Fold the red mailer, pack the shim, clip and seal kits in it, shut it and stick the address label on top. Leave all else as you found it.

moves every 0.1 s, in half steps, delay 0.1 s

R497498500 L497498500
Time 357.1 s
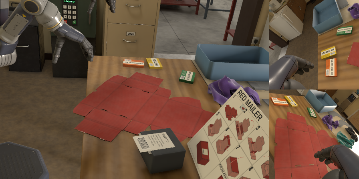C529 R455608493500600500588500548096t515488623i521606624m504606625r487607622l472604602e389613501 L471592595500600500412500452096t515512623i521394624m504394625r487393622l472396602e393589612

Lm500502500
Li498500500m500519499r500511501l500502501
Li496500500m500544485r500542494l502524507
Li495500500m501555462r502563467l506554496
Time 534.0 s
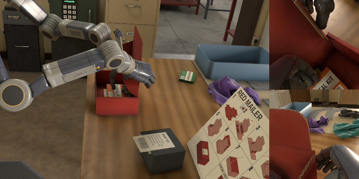C529 R514627504491577563599500514059t515507624i521581625m504581626r488582621l473584609e426616438 L497652526489599500401489509024t515472624i521432625m504433626r488434621l472431609e419611579

Rt504502501 Lm500493503
Rt503503501 Li501485502
Rt503504501 Lm500494502
Li500486502
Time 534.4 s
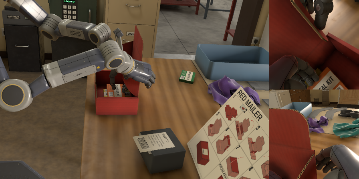C529 R514627504491577563599500514057t516509625i521581625m504581626r488582621l473584609e426615437 L498652526489599500401489509025t515472624i521431626m504432626r488434621l472431609e419611579

Rt502504500 Li500487502m500495502
Li500488502
R500498503t500505500i500495500m500494500r500495500l500495500 Lm500496502
R494488506t499512500i500488500m500487500r500488500l500488500 Li500488502
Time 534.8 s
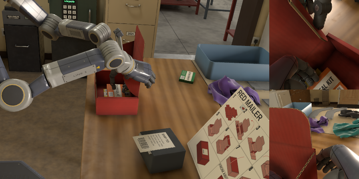C529 R514627504491577563599500514055t516511625i521581625m504581626r488582621l473584609e426615437 L498652526489599500401489509025t515472624i521432626m504432626r488434621l472431609e419611579

R490480507i500488500m500487500r500488500l500488500 Li500489501m500496501
R492486506t501511500i500488500m500487500r500488500l500488500 Lm500496501
R494494506t502512500i500501500m500500499r500488500l500488500 Lm500497501
R499498507t502513499r500488500l500488500 Li500489502
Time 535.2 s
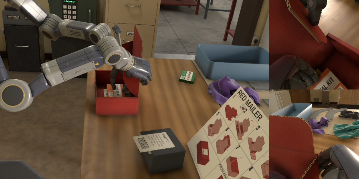C529 R512624505491577563599500514033t513521625i521569626m504569627r488567621l473569609e426615437 L498652526489599500401489509024t515472624i521433625m504433626r488434621l472431609e419612579

R502500510t502515499r500495500l500495500 Li500489502
R504500510t502509497i500491498m500492498r500501500l500501500 Li500490502
R507502507t503519493i500482496m500487497 Lm500498501
R507502507t504528487i500476494m501484496r500502500
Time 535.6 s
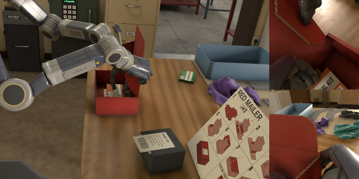C529 R513624506491577563599500514025t514531624i521570625m504570625r488559621l472562609e426615437 L498652526489599500401489509024t515472624i521433625m504433626r488434621l472431609e419612579

R506500508t504528487r500502501 Li500491502
R504498510t503520491i499483494m500489496r500500501l500498500 Lm500498501
R505498513501500499500t502514495i499484495m500491497r500500501l500497500
R505498513t501513495i499484495m500491497r500500501l500496500 Li500491502m500498501
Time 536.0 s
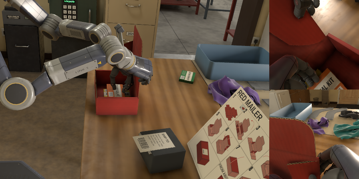C529 R514624506491577563599500513000t516545619i521560624m504561624r488554619l472562609e427614438 L498652525489599500401489509023t515472624i521433625m504434626r488434621l472431609e419612579

R503498514t501515494i499484494m501491497r500500502
R503498514t502516493i498483494m501490497r500499502l500497500
R502498516t502517492
R499500516t502518492i499483493m500490496r500500501l500497500
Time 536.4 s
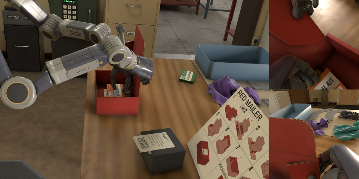C529 R516624507492577563599500513000t515544620i520559625m505559625r488551620l472559609e428613438 L498652526489599500401489509024t515472624i520433626m504433626r488434621l472431609e419611579

Ri500482493m500489496 Li501492502m500499500
hold
Rt501516494i500484494m500490496r500500501l500499500
Rt501514495i500485494m500491496
Rt501512496i500487495r500501501 Li501492502m500501500
Rt500509496i499488495m501492496
Rt500506498i499490496m501493497 Li502492502
Rt500504499i499491497m501494497
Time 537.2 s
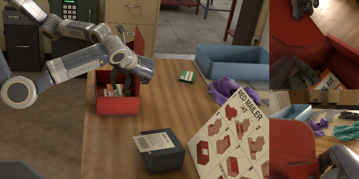C529 R516624507492577563599500513000t515543622i521558625m504558625r488550620l472556609e428613439 L498652526489599500401489509023t515472624i521434626m504434626r488434621l472431609e419611580

hold
Rt500507498i500491497m500493497r500501501l500499500 Li501492501
hold
Rt500505498i500494498m500496498 L485522505t500505501i501487501m500496500r500495500l500496500
Rt500502500i499499500m500499500r500501500 L472502503t500512500i501478500m500490499r500489500l500488500
